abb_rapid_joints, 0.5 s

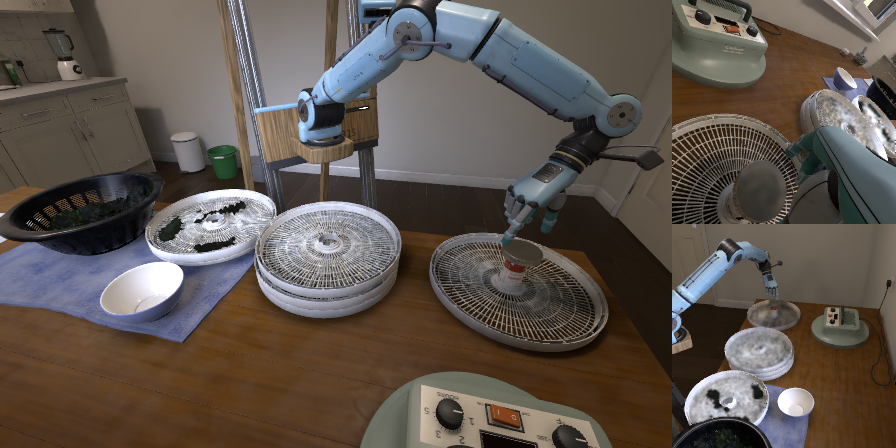R joints -1 55 33 72 125 -91 -37, 882 46 145, 0 0 -100, -18 -98 0, 61, tips 14 -5 124, 15 98 126, 7 44 74, -10 40 66, -21 39 60. Torso joints 584. Camera 1125 -535 500, -73 42 -54, 51 86 -2
MoveAbsJ [-1.0,54.9,33.0,71.9,125.4,-90.5,-36.5], vmax, fine, tool0;
g_MoveTo 60.6;
Set_thumb [14.5,-4.7,124.2];
Set_index [14.7,98.3,125.5];
Set_middle [6.6,43.7,74.1];
Set_ring [-9.9,40.4,65.7];
Set_little [-21.4,39.0,59.6];
Set_torso [584.5];

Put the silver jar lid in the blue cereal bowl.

MoveAbsJ [-1.1,57.6,32.3,71.6,124.3,-88.6,-35.5], vmax, fine, tool0;
g_MoveTo 53.2;
Set_thumb [14.5,-0.8,124.5];
Set_index [14.8,95.1,125.8];
Set_middle [5.6,43.7,74.1];
Set_ring [-9.9,40.4,66.7];
Set_little [-20.4,39.0,59.6];
